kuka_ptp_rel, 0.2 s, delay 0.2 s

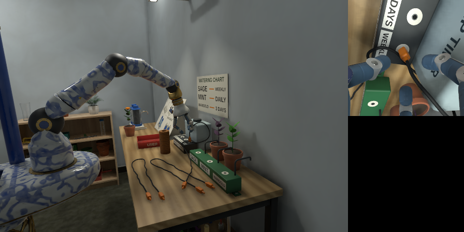R joints 13 48 22 70 -30 55 46, 691 -39 122, 22 -14 -96, 84 -47 27, 45, tips 0 -30 146, 27 15 147, -26 15 146. Torso joints 523. Base. Camera 37 -853 384, 57 81 -17, 81 -58 -5

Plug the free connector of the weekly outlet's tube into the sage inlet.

PTP_REL {A1 2.27, A2 -0.51, A3 1.64, A4 -3.12, A5 1.85, A6 7.44, A7 -8.08}
GRIP(45.2)
